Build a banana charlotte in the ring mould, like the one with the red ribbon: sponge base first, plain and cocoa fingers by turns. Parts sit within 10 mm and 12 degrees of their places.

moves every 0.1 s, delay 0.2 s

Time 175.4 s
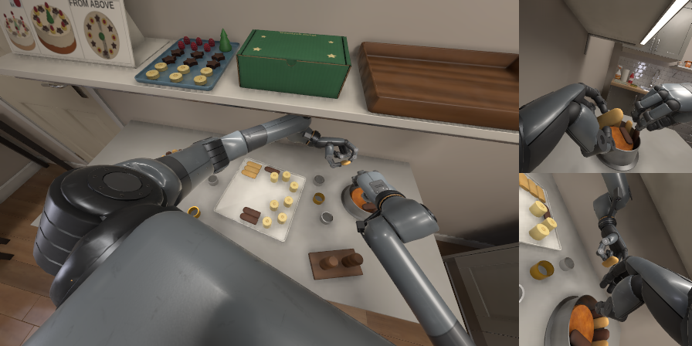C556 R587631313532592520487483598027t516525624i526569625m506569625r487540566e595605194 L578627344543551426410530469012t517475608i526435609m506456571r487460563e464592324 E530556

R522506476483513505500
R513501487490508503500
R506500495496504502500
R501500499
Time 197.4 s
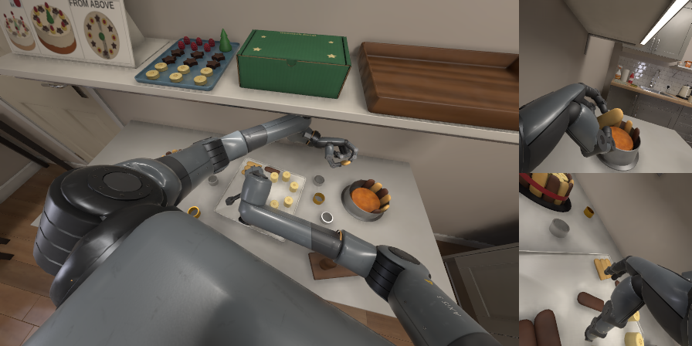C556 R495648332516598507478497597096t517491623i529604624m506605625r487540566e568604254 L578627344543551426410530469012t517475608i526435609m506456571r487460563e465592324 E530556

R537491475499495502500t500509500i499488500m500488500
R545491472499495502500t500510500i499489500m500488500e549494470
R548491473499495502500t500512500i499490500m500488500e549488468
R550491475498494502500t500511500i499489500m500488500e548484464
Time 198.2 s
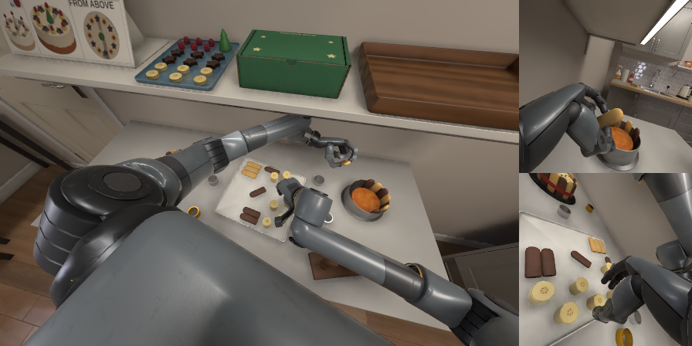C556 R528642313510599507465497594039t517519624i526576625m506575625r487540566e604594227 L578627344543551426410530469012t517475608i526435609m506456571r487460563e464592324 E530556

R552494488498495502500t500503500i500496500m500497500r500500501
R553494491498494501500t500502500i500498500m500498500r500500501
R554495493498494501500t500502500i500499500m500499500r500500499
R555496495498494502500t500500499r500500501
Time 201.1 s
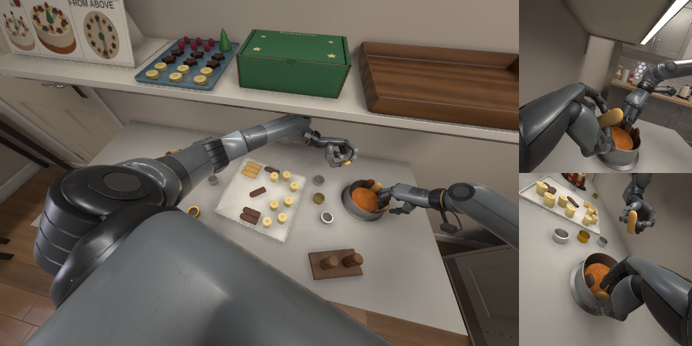C556 R614647310500600500438500578021t517529623i525567625m506566624r487540567e622560214 L578627344543551426410530469012t517475608i526435609m506456571r487460563e464592324 E530556

Rt500499500i500499500r500500501
hold
Rr500500501
Rt500502500i500498500m500497500
Rt500504500i500495500m500495500
Rm500495500
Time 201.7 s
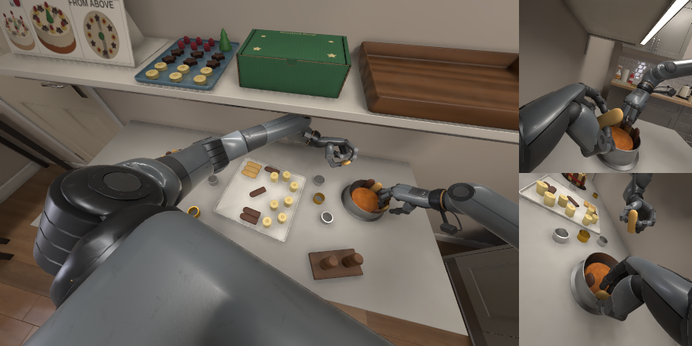C556 R613647310500600500438500578018t517529623i525564625m506564625r487540567e622560214 L578627344543551426410530469012t517475608i526435609m506456571r487460563e464592325 E530556

Rt500504500i500495500m500495500
Rt500503500i500495500m500495500
Rt500503500i500497500m500495500
Rt500504501i500500499m500500499
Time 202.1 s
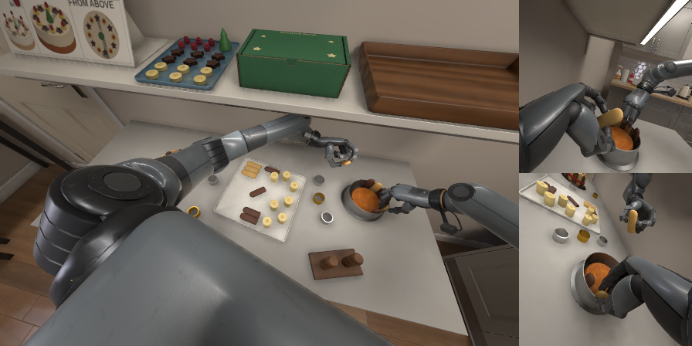C556 R613647310500600500438500578008t517534623i525559625m506559625r487540567e622560214 L578627344543551426410530469012t517475608i526435609m506456571r487460563e464592324 E530556

Rt500499500i500498499m500499499
Rt500501499i500496499m500498499r500500499
Rr500500498
Rr500500497
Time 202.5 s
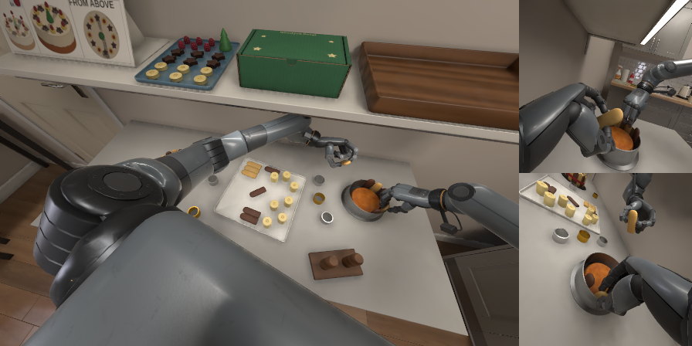C556 R613647310500600500438500578008t517534624i525559625m506559625r487540567e622560214 L578627344543551426410530469012t517475608i526435609m506456571r487460563e464592325 E530556

hold
Ri500498500
hold
R500499500
R499497500500501500500
R498495499500503500500
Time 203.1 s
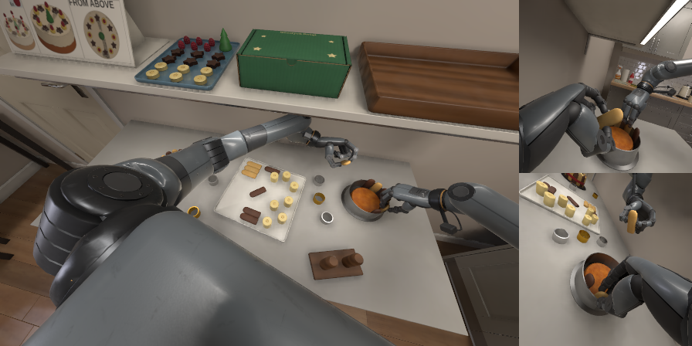C556 R613647310500600500438500578007t517534623i524558625m506558625r487540564e622560214 L578627344543551426410530469012t517475608i526435609m506456571r487460563e465592324 E530556

R498493498500505500500i500498499r500501499
R497493498500506500500
R497494498500506500500
R497497498500506500500t500502500
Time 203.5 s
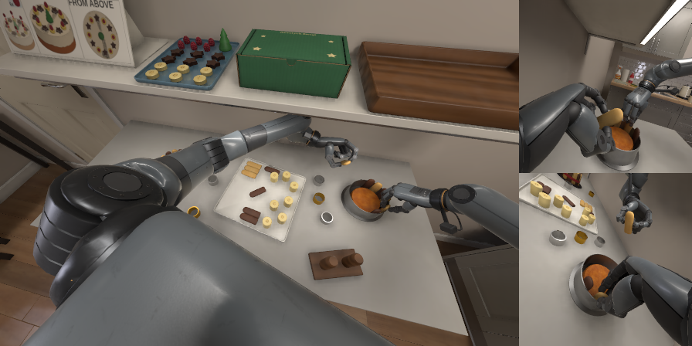C556 R612644309500600500444500583006t517534623i524557624m506557624r487541563e622557212 L578627344543551426410530469012t517475608i526435609m506456571r487460563e464592325 E530556

R497499498500506500500i500499500
R497503498500506499500
R496506498500506500500m500499500
R496507499501506500500i500498500m500498500
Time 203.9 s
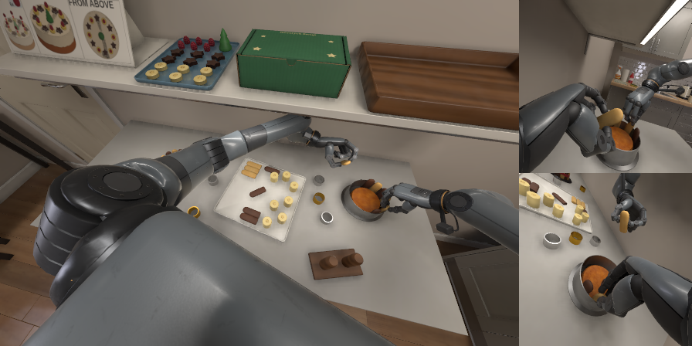C556 R611644308500600500452500588005t517535623i524556625m506557624r487541563e622555210 L578627344543551426410530469012t517475608i526435609m506456571r487460563e464592324 E530556

R498506499501505500500
R498506498500503500500t500502500
R499506498
Ri500499499
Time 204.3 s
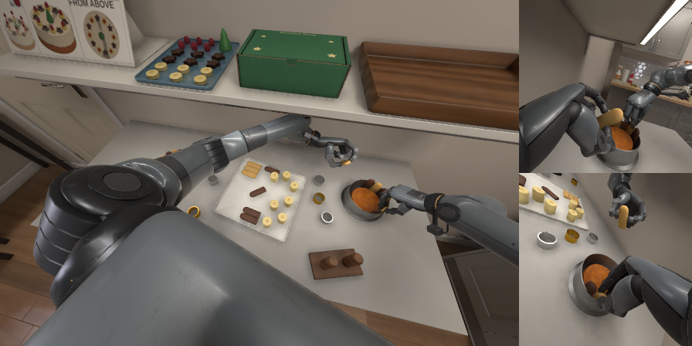C556 R610646308500600501457499591005t517534624i524556625m506556624r487541563e622556209 L578627344543551426410530469012t517475608i526435609m506456571r487460563e465592325 E530556

hold
hold
R500503499t500502499i500499500m500500501
R500502499t500501500i500500501m500499500
Rt500499500i500501500m500501500
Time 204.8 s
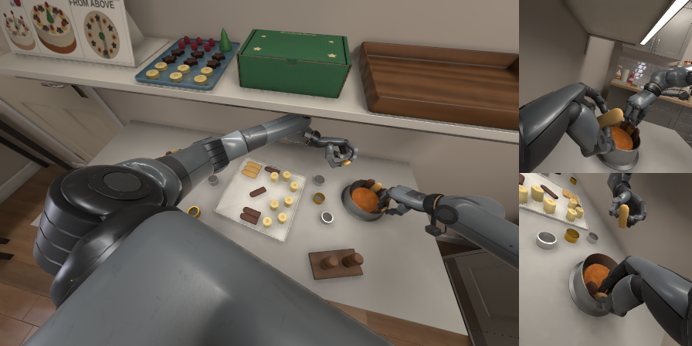C556 R610646308500600501457499591006t517534624i524556625m506556624r487541563e622556209 L578627344543551426410530469012t517475608i526435609m506456571r487460563e465592325 E530556

Rt500498500i500502500m500502500
Rt500497500i500503500m500503500
R501500499t500497500i500503500m500503500
R500494499t500493500i501509500m500509500r500500501
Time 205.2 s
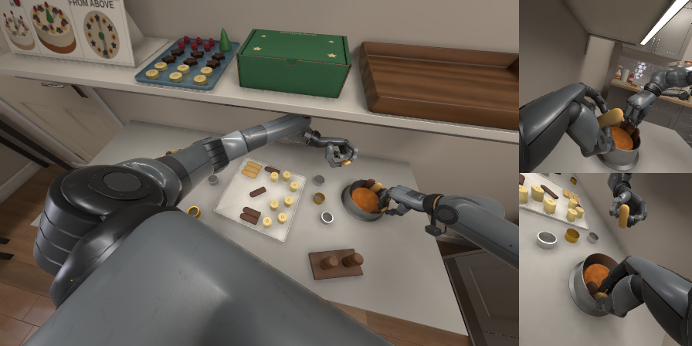C556 R610647308500600500457500590011t516531624i525559625m506559624r487541563e622556209 L578627344543551426410530469012t517475608i526435609m506456571r487460563e464592324 E530556

R500489500t500495500m500510500r500499503
R500488500t500497500m500506500
R500490500
Rt501501500r500500501
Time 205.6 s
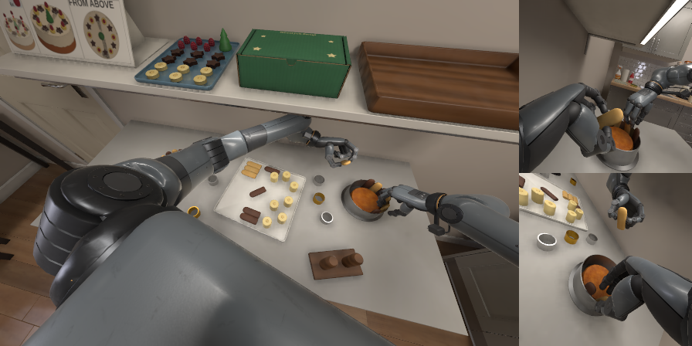C556 R610643308500600500457500590025t516526624i525567625m506568624r487540566e622554208 L578627344543551426410530469012t517475608i526435609m506456571r487460563e464592325 E530556

Rr500500501
R500500500
hold
hold
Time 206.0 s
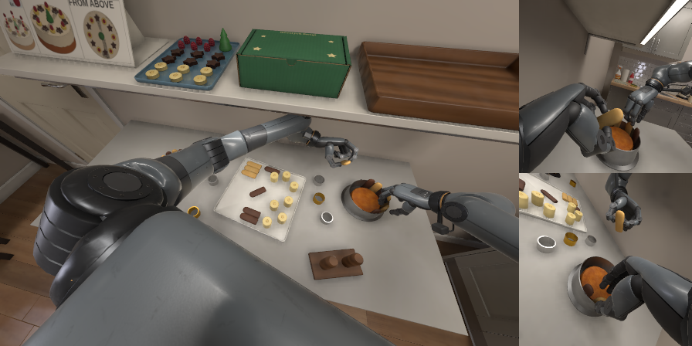C556 R610642308500600500457500590024t517527624i525567625m506567624r487540567e622554207 L578627344543551426410530469012t517475608i526435609m506456571r487460563e464592325 E530556

R502501501500496500500t500501499i500499499m500498500
R505503503500491500500
R506504503499488500500i500499500
R505505503500488500500
R503507502500492500500
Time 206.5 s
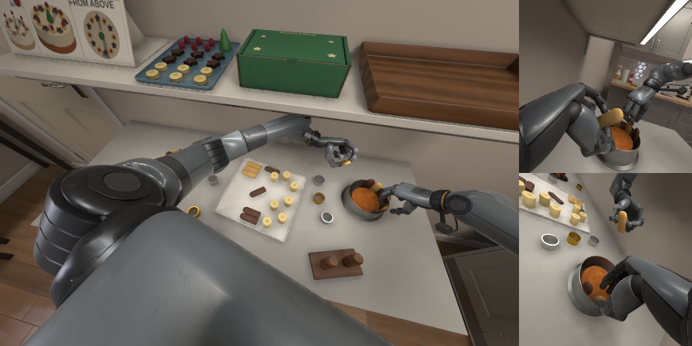C556 R612643309500600500446500584021t517528623i525566624m506566624r487540567e622556210 L578627344543551426410530469012t517475608i526435609m506456571r487460563e464592324 E530556

R501509500
R499508500
R500506500
R500504500
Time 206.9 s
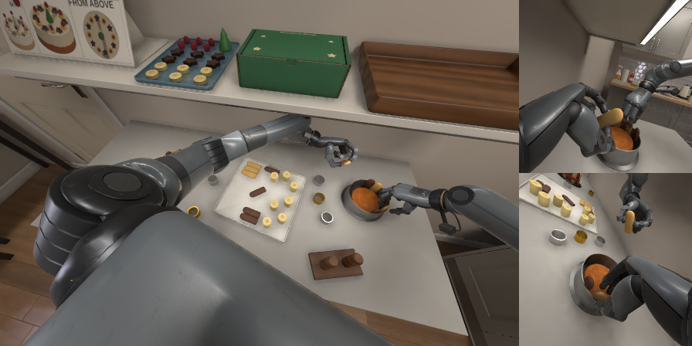C556 R613646309500600500442500581021t517528623i525566625m506566624r487540567e622559212 L578627344543551426410530469012t517475608i526435609m506456571r487460563e464592325 E530556

hold
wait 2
Rt500503500i500495500m500495500
hold
Rt500503500i499495500m500495500
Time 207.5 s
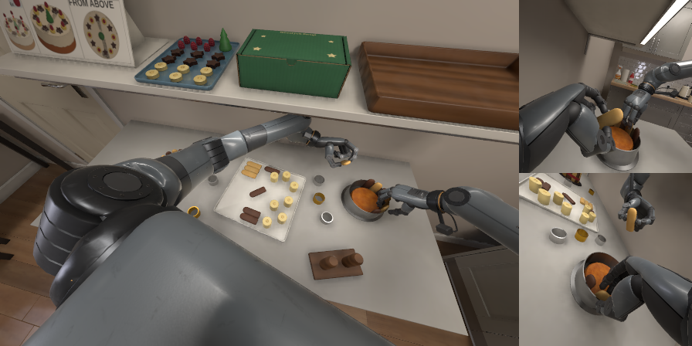C556 R613647309500600500442500581021t517528623i525565625m506565624r487540567e622559212 L578627344543551426410530469012t517475608i526435609m506456571r487460563e464592325 E530556

Rt500503500i499495500m500495500
Rt499503500i499495500m500495500
Rm500495500
Rt500503501i500500499m500501500
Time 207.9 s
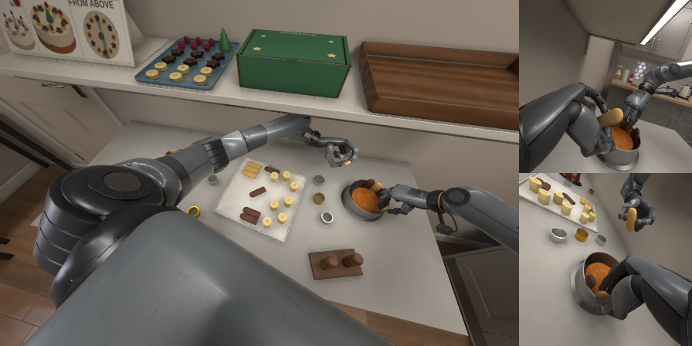C556 R613647309500600500442500581010t517532623i525559625m506558625r487540567e622559212 L578627344543551426410530469012t517475608i526435609m506456571r487460563e464592324 E530556

Rt501500500i500497499m500499499
Rt500501499m500498499r500500499
Rt500501499m500497499r500500498
Rr500500497
hold
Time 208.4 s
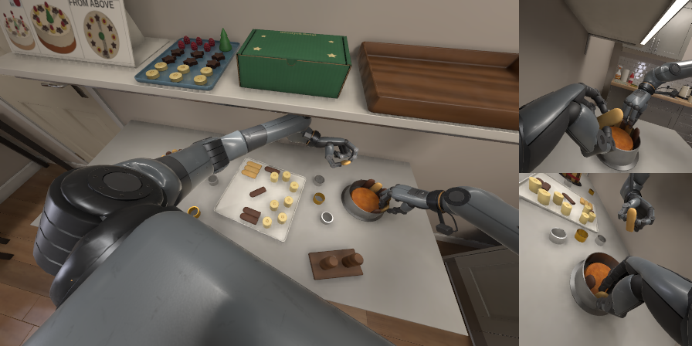C556 R613647309500600500442500581008t517533623i524558625m506557625r487540566e622559212 L578627344543551426410530469012t517475608i526435609m506456571r487460563e464592324 E530556

hold
R501497499
R500493499
R500489499e501492498
R500486500e501491498
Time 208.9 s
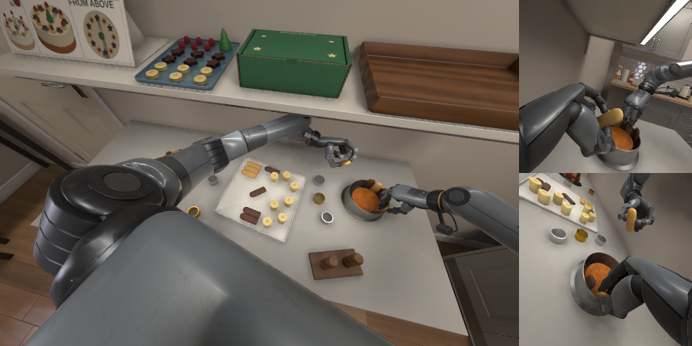C556 R613646309500600500442500581008t517533623i524557625m506557625r487540564e622559212 L578627344543551426410530469012t517475608i526435609m506456571r487460563e464592324 E530556

R500485500e501491497
R499486500m500499500e501492497
R498485501499502500500
R497484502498505499500
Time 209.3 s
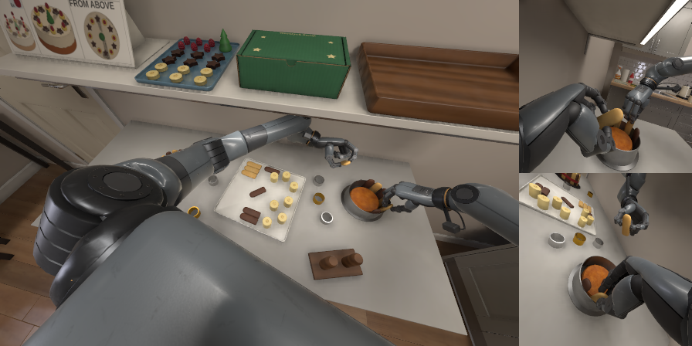C556 R613641309500600500442500581008t517532623i524557625m506557625r487540564e622555211 L578627344543551426410530469012t517475608i526435609m506456571r487460563e464592325 E530556

R493481502497508498500
R492477502496510497500
R493480502496509497500
R495486502498507498500
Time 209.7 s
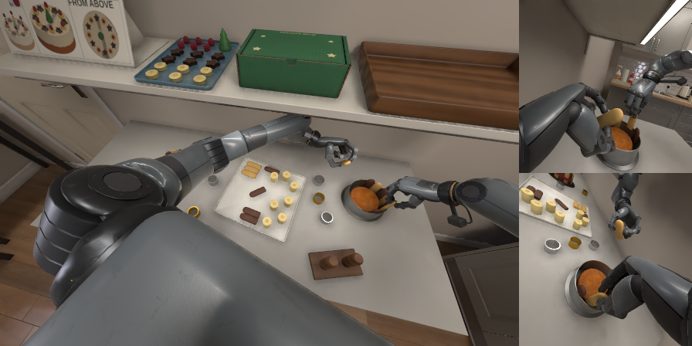C556 R611633310502600496449504586008t517532623i524557625m506557625r487540564e622549210 L578627344543551426410530469012t517475608i526435609m506456571r487460563e464592324 E530556

R497493501
R499498500499501500500
hold
R500500500500500500500
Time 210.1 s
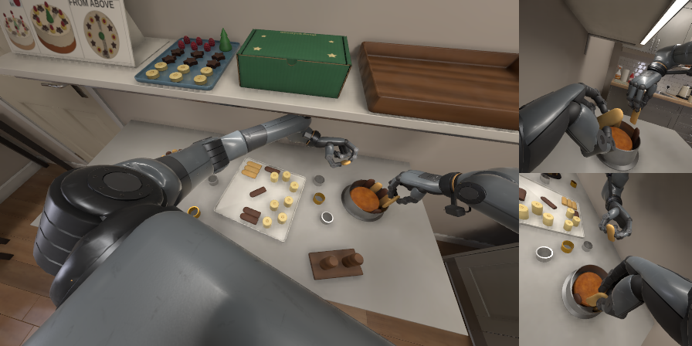C556 R609628310504600493457508590008t517532623i524557625m506557625r487540563e623547209 L578627344543551426410530469012t517475608i526435609m506456571r487460563e464592325 E530556

hold
hold
R500500501498499498500
R501501502496497495500
R501507503497498496500
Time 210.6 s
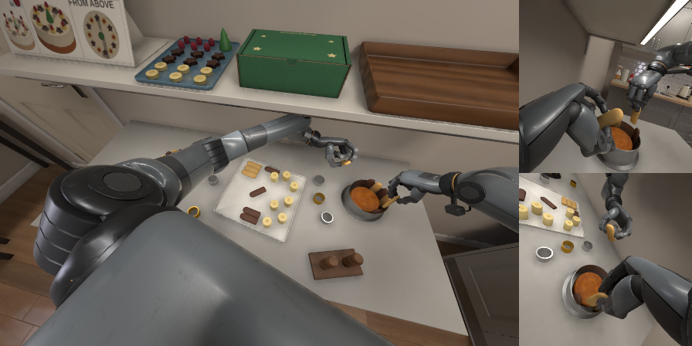C556 R609628310505600492457509590008t517532623i524557625m506557625r487540564e623548210 L578627344543551426410530469012t517475608i526435609m506456571r487460563e464592325 E530556

R501515501
R501520498499500499500
R500520496
R500518496499500499500e500503504
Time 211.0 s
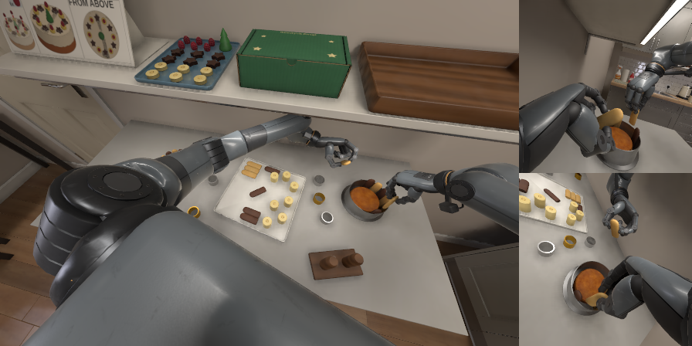C556 R610633311509599488455514588008t517532623i524557625m506557625r487540563e623550213 L578627344543551426410530469012t517475608i526435609m506456571r487460563e465592324 E530556

R500516496e500503504 Le500499500
R500512499
R499509499
R499506498
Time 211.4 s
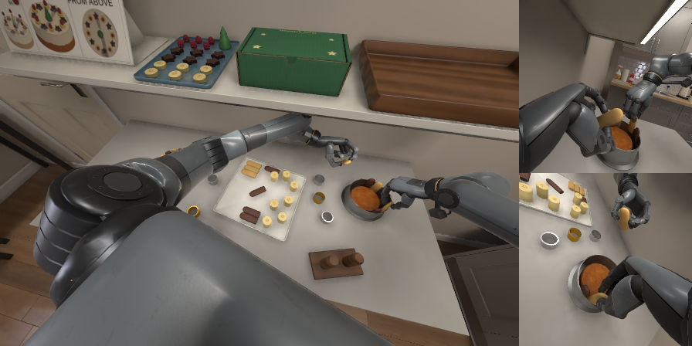C556 R610640309510599487456516588008t517532623i524557625m506557625r487540563e622552214 L578626344543551426410530469012t517475608i526435609m506456571r487460563e464591324 E530556

R500502499
R500501500
R500501500
R500502500
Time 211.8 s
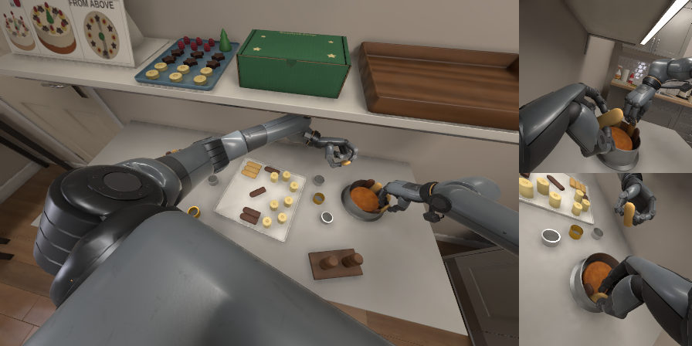C556 R610643309510599487456516588008t517532623i524557625m506557625r487540563e622553214 L578627344543551426410530469012t517475608i526435609m506456571r487460563e464592325 E530556

hold
R500501500
R499501499
R499502499
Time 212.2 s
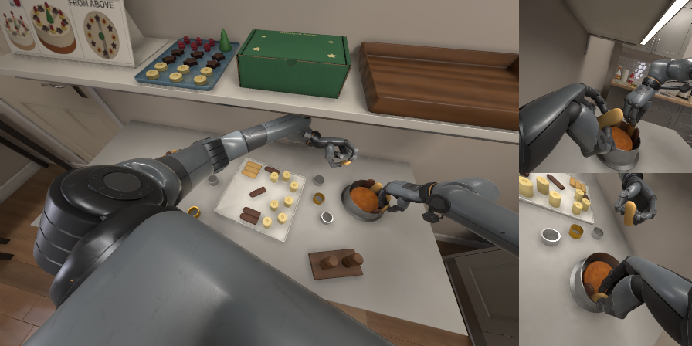C556 R610643309510599487456516588008t517532623i524557625m506557625r487540563e622554214 L578627344543551426410530469012t517475608i526435609m506456571r487460563e464591325 E530556

hold
R500502500
R500504499501500501500
R500507498502500501500
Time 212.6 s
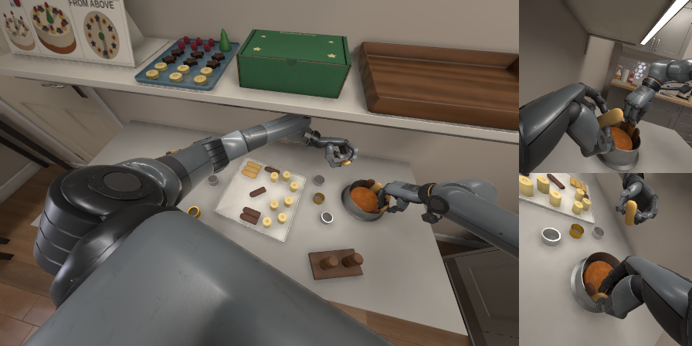C556 R610644309510599487456516588008t517532623i524557625m506557625r487540563e622554214 L578627344543551426410530469012t517475608i526435609m506456571r487460563e464592325 E530556

R500508498503500501500
R500507499503500502500
R500506499503500502500
hold
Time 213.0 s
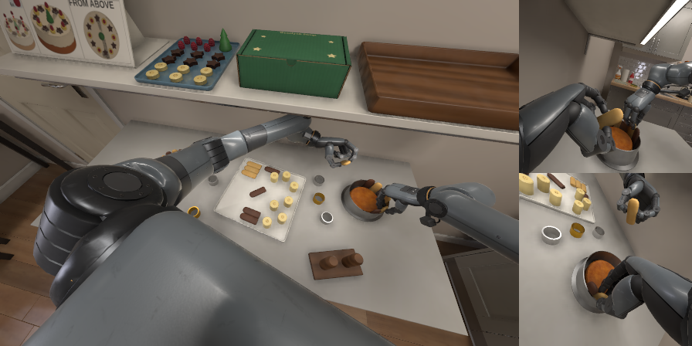C556 R609647308509599491455512589008t517532623i524557625m506557625r487540563e622555213 L578627344543551426410530469012t517475608i526435609m506456571r487460563e464591325 E530556

hold
hold
Rt500501500i500499500 L500505495498500501500
Rt500501500i500500501m500499500 L500510491496501502500
